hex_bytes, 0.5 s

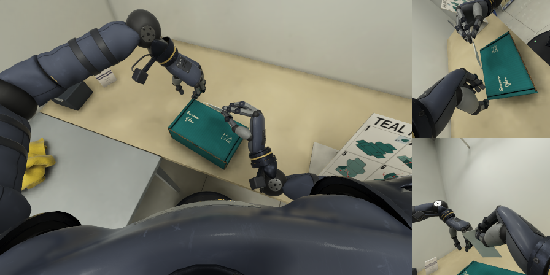R 57 395 265, -76 13 63, 40 -67 62, 0, tips 15 39 124, 21 51 126, 4 51 124, -13 47 122, -28 49 110. L -61 452 373, -10 98 16, -97 -14 22, 26, tips 15 -26 124, 21 -67 125, 4 -67 125, -12 -68 122, -27 -70 109. Base. Head -7 65. Camera 614, 0 91 42, 100 0 0

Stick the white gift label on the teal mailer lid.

73D73982D80B8087FEFFF800800800800800800800800800800800800800800800800800800800800800BA5800800800800800800800800800800800800800800800800800800800800
